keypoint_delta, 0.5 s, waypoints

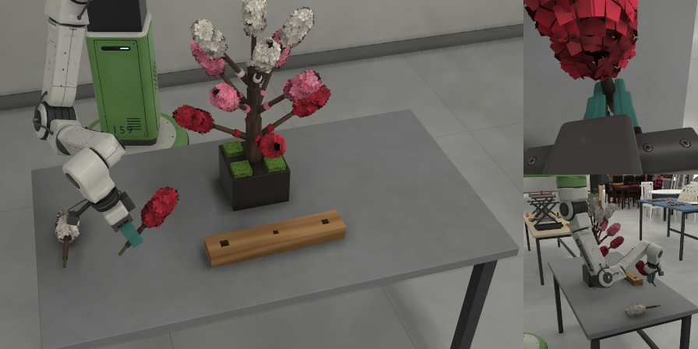R -293 1194 1212, 39 92 0, 44 -19 -87, 12. Base. Camera 2005, 1 63 77, 100 -1 0

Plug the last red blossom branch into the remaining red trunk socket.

R500499500502499496498501505 B392461501
